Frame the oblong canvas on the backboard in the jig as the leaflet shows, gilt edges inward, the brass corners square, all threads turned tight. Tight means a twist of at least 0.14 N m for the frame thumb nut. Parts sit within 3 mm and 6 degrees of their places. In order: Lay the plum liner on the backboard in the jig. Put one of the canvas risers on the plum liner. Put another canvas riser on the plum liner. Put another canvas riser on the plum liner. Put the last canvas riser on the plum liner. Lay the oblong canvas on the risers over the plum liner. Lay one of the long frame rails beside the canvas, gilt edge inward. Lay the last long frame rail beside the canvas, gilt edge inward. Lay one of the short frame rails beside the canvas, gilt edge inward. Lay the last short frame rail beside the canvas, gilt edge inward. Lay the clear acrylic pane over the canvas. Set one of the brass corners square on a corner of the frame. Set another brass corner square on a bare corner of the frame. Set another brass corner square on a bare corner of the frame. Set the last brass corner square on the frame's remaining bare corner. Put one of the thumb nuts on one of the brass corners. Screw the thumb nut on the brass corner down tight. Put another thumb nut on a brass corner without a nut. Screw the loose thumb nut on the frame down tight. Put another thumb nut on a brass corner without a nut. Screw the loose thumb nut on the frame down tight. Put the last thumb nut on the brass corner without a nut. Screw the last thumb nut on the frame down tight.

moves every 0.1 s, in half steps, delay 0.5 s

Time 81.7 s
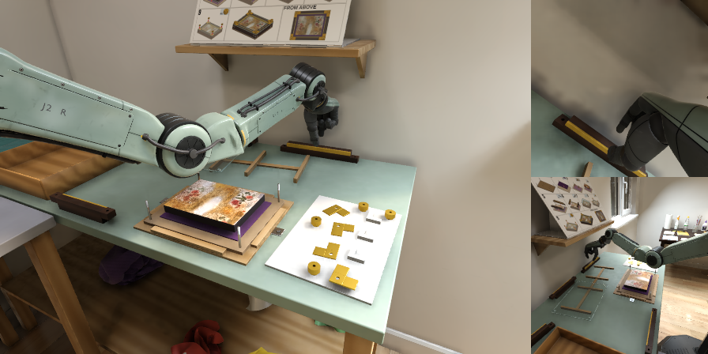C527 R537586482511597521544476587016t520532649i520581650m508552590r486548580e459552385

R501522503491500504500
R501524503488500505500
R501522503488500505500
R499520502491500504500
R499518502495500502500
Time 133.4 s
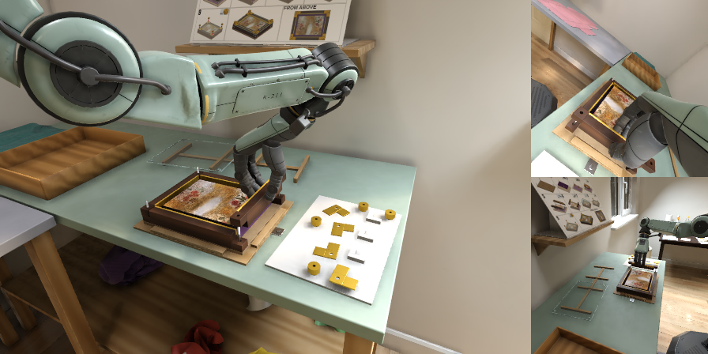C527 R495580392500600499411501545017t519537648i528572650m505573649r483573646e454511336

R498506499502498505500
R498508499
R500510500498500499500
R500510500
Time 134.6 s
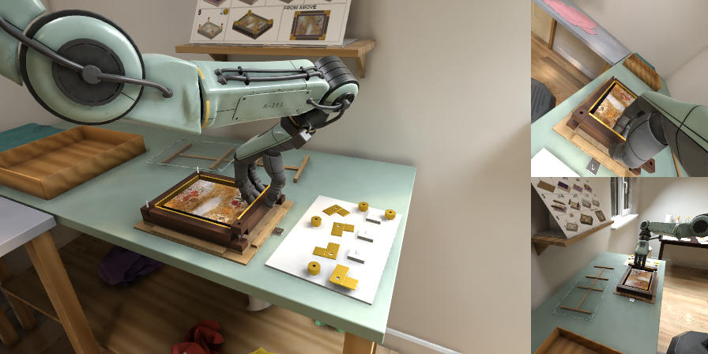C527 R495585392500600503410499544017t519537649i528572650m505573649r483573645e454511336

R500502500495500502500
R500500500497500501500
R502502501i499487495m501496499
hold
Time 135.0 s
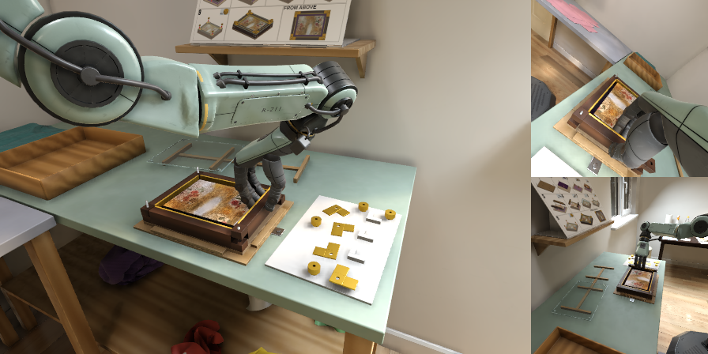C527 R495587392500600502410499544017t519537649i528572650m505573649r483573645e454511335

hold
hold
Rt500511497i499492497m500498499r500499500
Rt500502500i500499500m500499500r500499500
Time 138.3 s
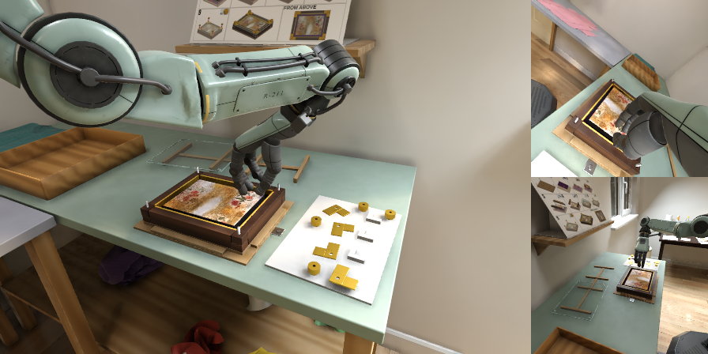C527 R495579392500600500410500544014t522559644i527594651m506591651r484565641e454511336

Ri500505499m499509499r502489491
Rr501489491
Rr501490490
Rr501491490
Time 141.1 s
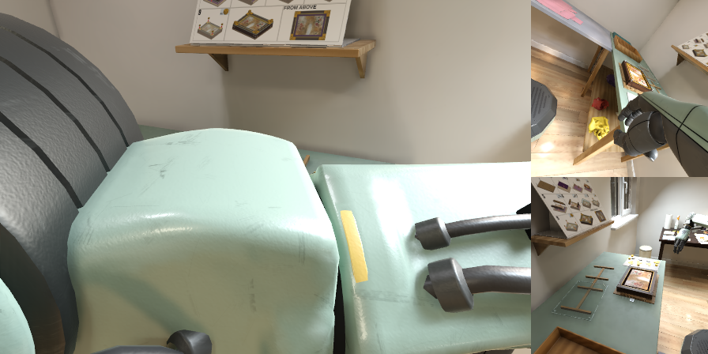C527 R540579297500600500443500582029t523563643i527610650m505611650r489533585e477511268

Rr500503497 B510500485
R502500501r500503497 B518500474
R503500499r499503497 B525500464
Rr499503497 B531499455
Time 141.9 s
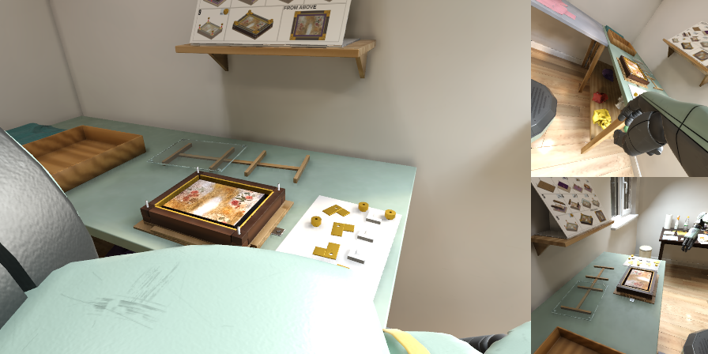C527 R545579279500600500453500588029t523563643i527610650m505611650r488540576e479512258

B547497435
B547497437
B545497439
B542497443
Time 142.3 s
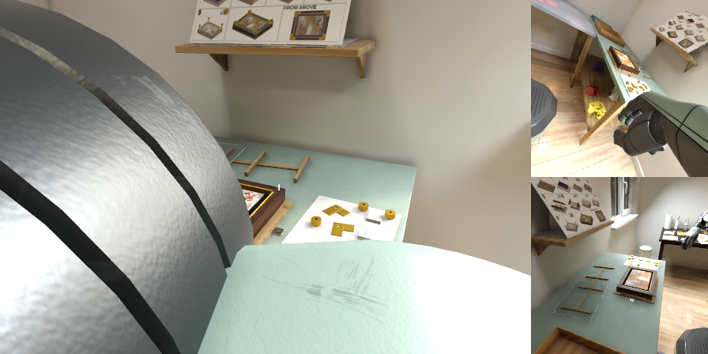C527 R557579270500600500469500595029t523563643i527610650m505611650r487545571e489511261

B538498449
B533498457
B527498464
B520499473
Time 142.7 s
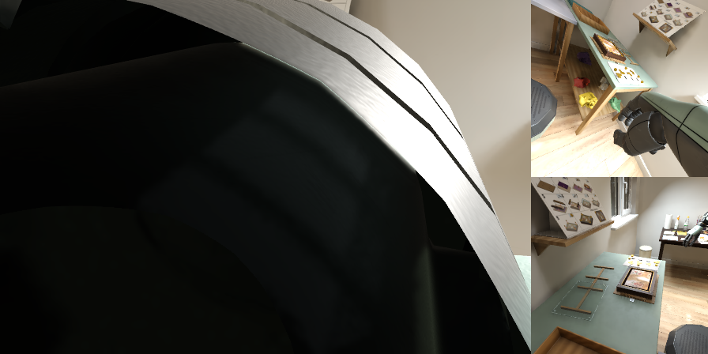C527 R567579259500600500486500599029t523563643i527610650m505611650r487545571e497511261

B513499484
R499498502 B506499493
hold
hold
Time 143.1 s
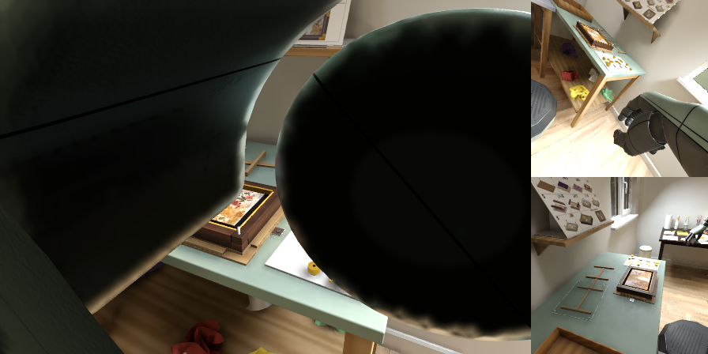C527 R575579246500600500503500600029t523563643i527610650m505611650r487545571e508511261

hold
hold
R497488501506500483500 B500500500
R494472504515498465500
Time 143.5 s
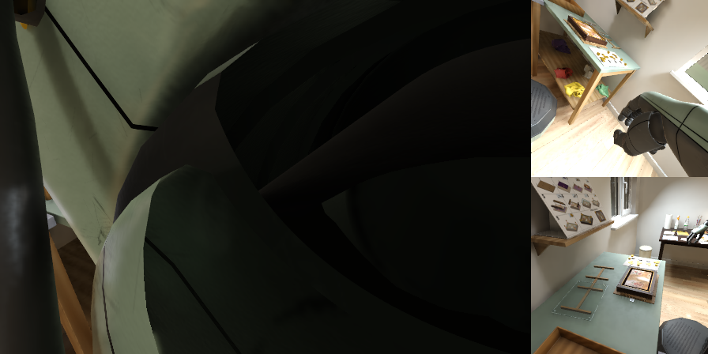C527 R577579243500600500508500600029t523563643i527610650m505611650r487545571e510511261

R495454518516494459500
R501444538514490458500
R510458570506484465500
R519478595498478477500
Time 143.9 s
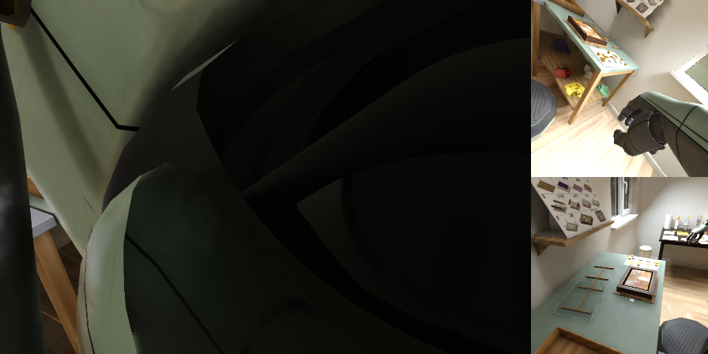C527 R577579243500600500508500600029t523563643i527610650m505611650r487545571e509511261

R528494606492476489500
R527504607487476500500
R527508607482476504500
R525508606481476506500
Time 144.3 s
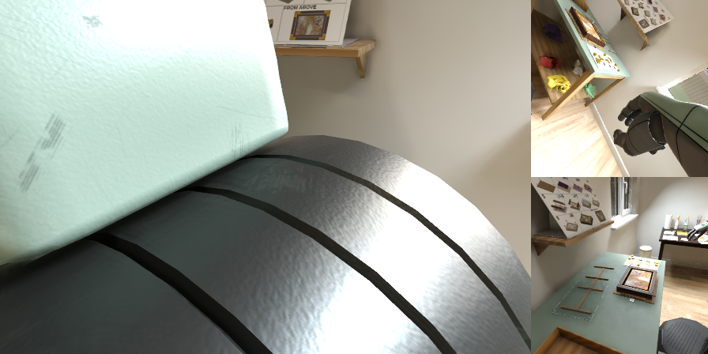C527 R578568250531594512500488599029t523563643i527610650m505611650r487545571e497523267

R525508606482474509500
R525510606482474509500
R525508606480474508500
R518508607479474510500
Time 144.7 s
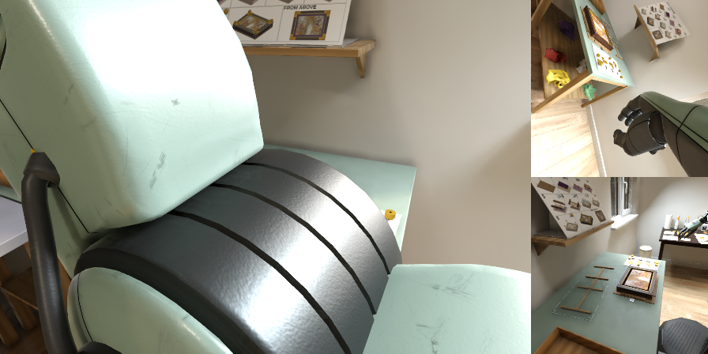C527 R584567273535593510481497598029t523563643i527610650m505611650r487545571e500525278

R511508608482474509500
R502508608486472506500
R493506608487472504500
R486508607487472503500
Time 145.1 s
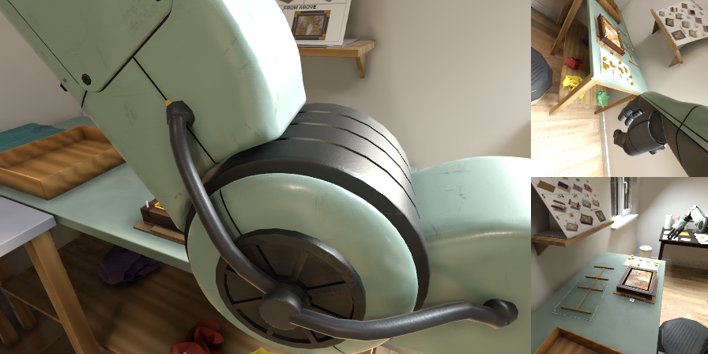C527 R590570296527596501462510592029t523563643i527610650m505611650r487545571e509522290

R478508606489472499500
R470508604494472495500
R468506603497472492500
R468506600499472493500
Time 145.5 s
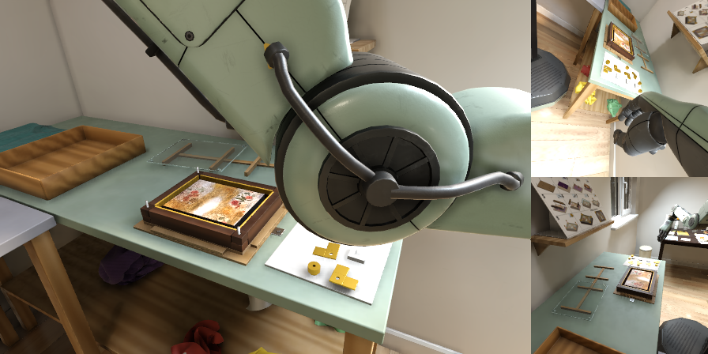C527 R592572317522597493445518582029t523563643i527610650m505611650r487545571e514518300

R469506601498472495500
R469508601499472493500
R465508601499472493500
R461508599499472493500
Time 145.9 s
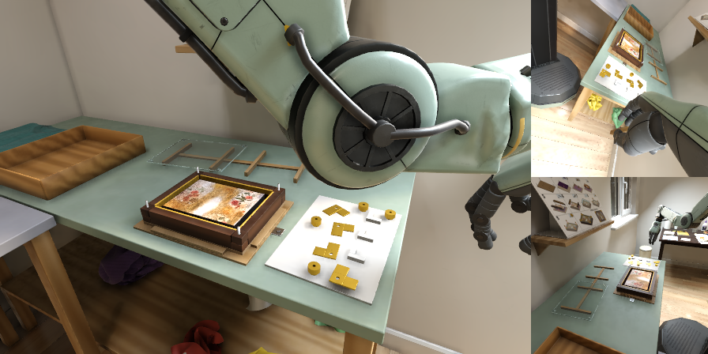C527 R587574344526596490427526564029t523563643i527610650m505611650r487545571e513518317

R456506597499472493500
R450506591499470493500
R444506588499470493500
R437506585499472493500
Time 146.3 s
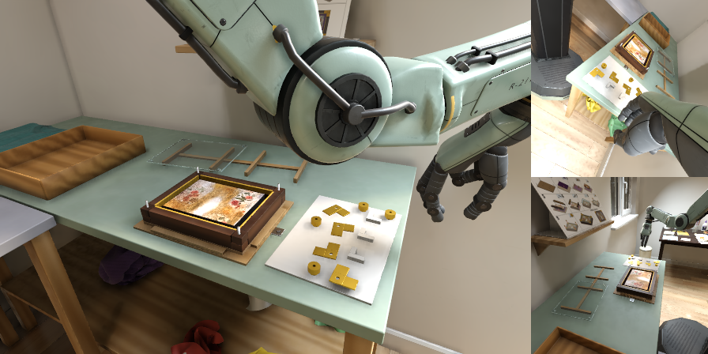C527 R580575366532594495417531546029t523563643i527610650m505611650r487545571e510518328

R431506579499472493500
R426504577500472491500
R425502574502472492500
R423504573501470494500
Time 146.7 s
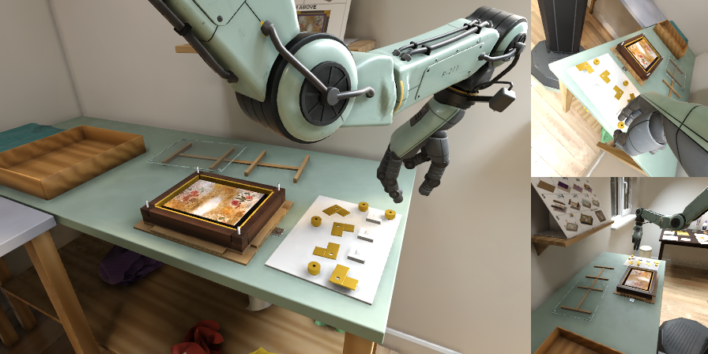C527 R572577386538593500411536528029t523563643i527610650m505611650r487545571e506517336

R423506573501472494500
R424504571501472494500
R422504571501472494500
R420504570502472492500
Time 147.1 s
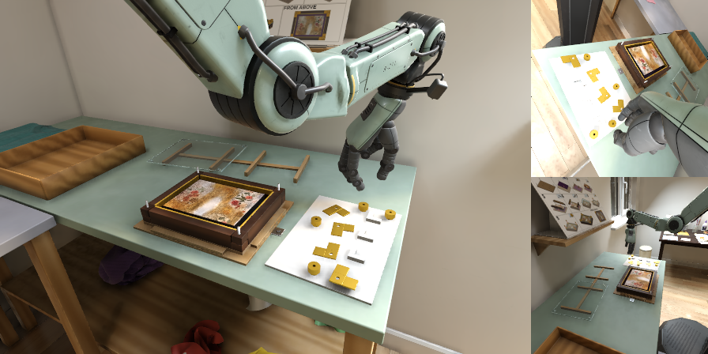C527 R557578404543590508410542508029t523563643i527610650m505611650r487545571e498519345

R418504564502472492500
R415502562501470494500
R413502557501470494500
R408502550503472495500
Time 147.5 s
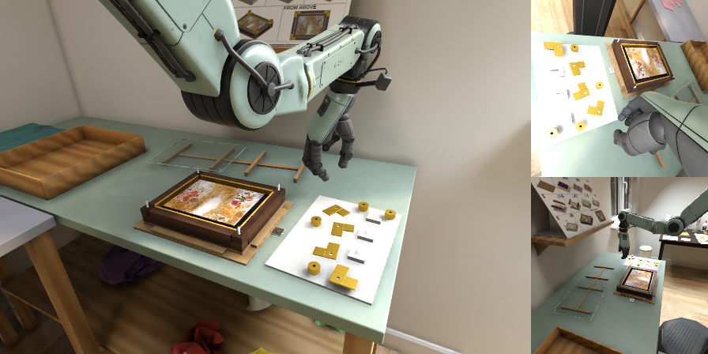C527 R540579421545588517413547488029t523563643i527610650m505611650r487545571e489519352

R403502541504472493500
R402502536504472493500
R400502530503472495500
R398502525501472494500
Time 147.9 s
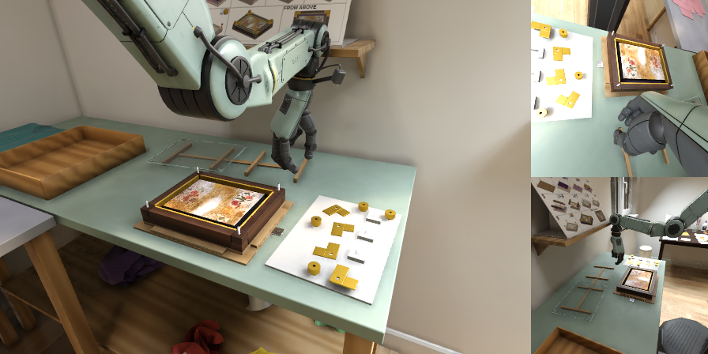C527 R522579437545585528420552470029t523563643i527610650m505611650r487545571e480519359

R397502522501472494500
R399502523503472495500
R399500523503472495500
R398500525504472493500
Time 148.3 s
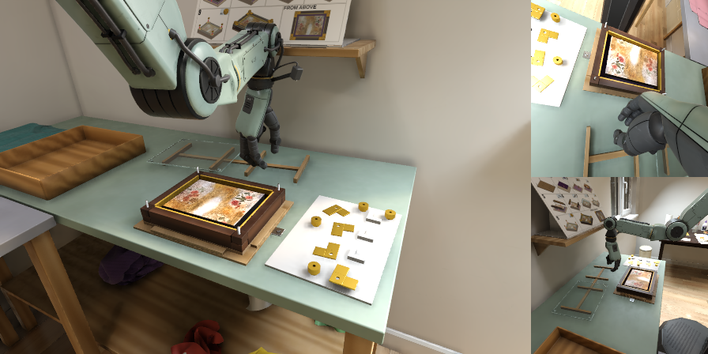C527 R498580448542581540433558453029t523563643i527610650m505611650r487545571e466520362

R398502525505472494500
R399502523504472496500
R399504523504472496500
R403510523504472496500
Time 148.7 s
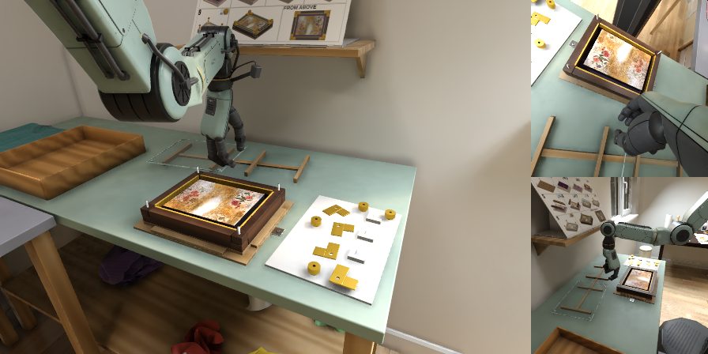C527 R478580454537579548446561442029t523563643i527610650m505611650r487545571e458521362

R429522516504480497500
R460528509503488499500
R483518503
R496506500
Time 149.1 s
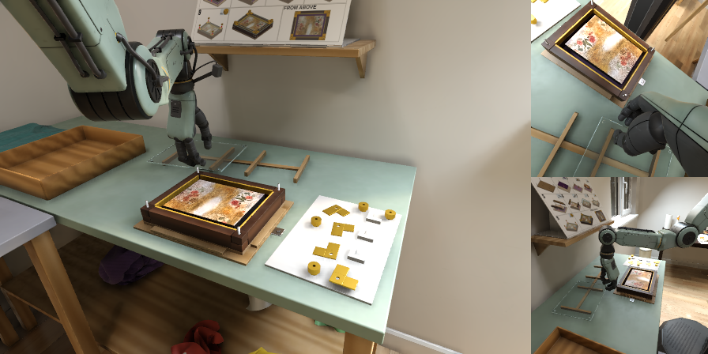C527 R452580461529575559465566433029t523563643i527610650m505611650r487545571e446519364

hold
hold
hold
hold
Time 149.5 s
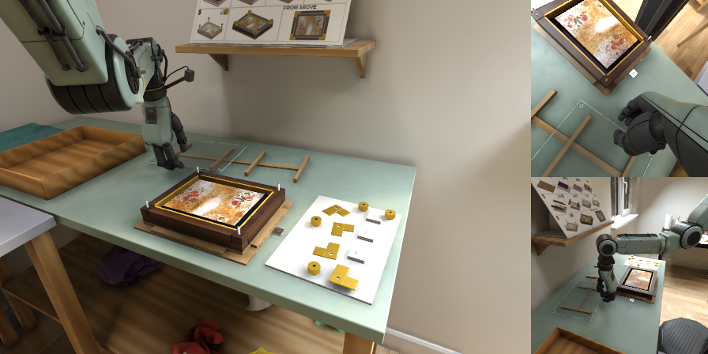C527 R438585464523573564476568431029t523563643i527610650m505611650r487545571e441518366

hold
R506514510
R511528523
R512520535503498499500
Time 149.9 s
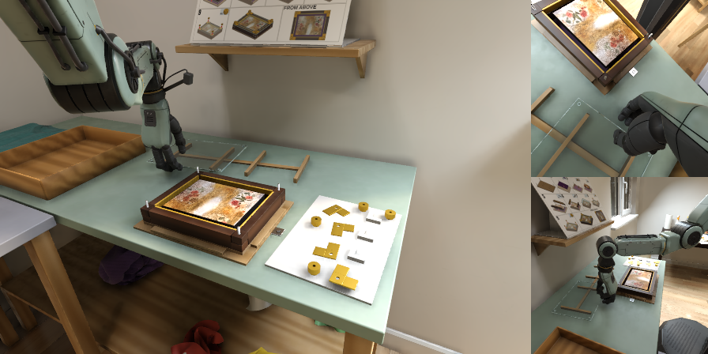C527 R437586464522573564476568431029t523563643i527610650m505611650r487545571e441518366

R512504542
R516498544504500500500i501501500
R517498542508500497500i501501501
R512498535511500496500i501501501
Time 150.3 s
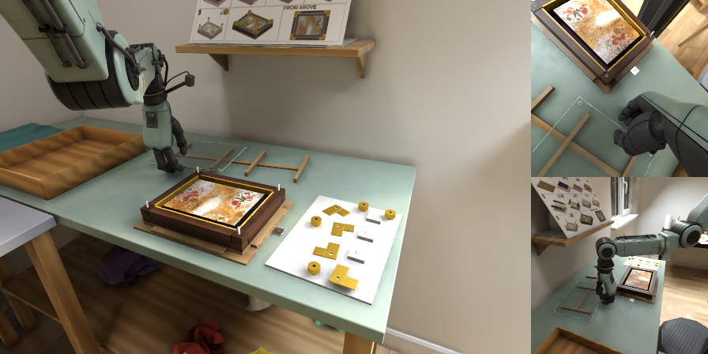C527 R439589466523573564476568431029t523563643i527610650m505611650r487545571e441515369

R507498526515500496500
R507498521518500496500i500502500
R506498519519500494500i499502499
R505496521520500492500i499503498
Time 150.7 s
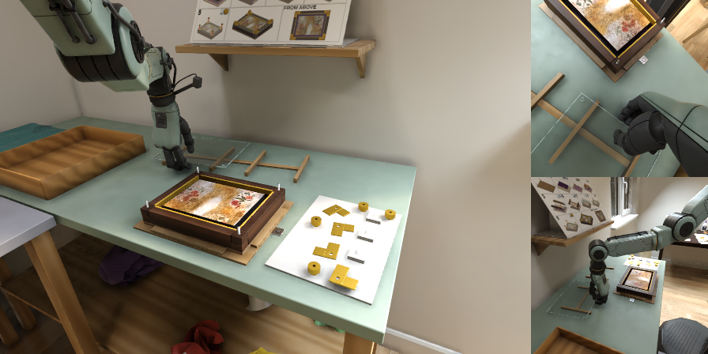C527 R442589476523571567477571433029t523563643i527610650m505611650r487545571e441507377

R504496518521500493500i499504498m501499500
R504494513523498494500i500500499
R504492509521498493500i500498501
R504490509521500493500i500497501
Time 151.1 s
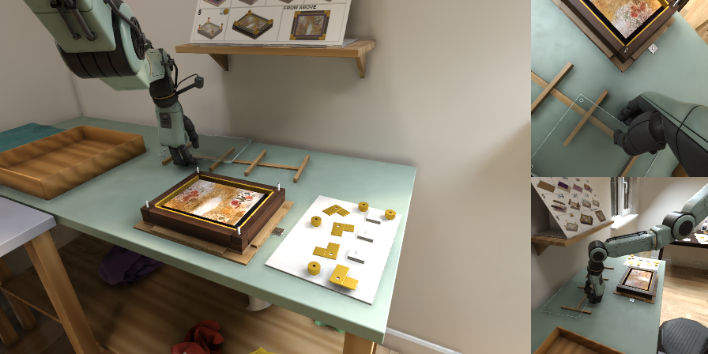C527 R444588482526561575480579442030t523563643i528611650m505611650r487545571e441509376

R504490511521500493500
R504492513518500496500
R504490515513500497500i501499501m499500500
R504494511
